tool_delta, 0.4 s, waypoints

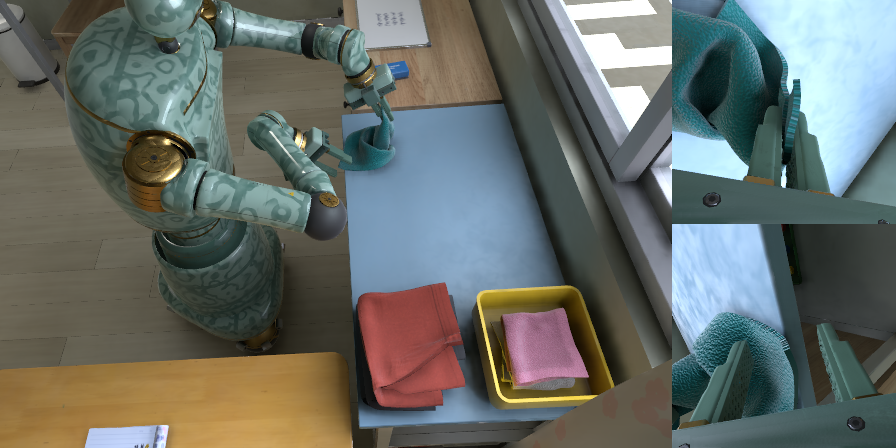R -45 883 756, 75 66 2, -65 75 -4, 50. L 75 793 828, 44 89 -9, 90 -43 9, 5. Base. Camera 1695, -5 83 55, 100 6 0

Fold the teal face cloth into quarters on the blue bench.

R500501500500500500486 L500500500500500500498 B500500500
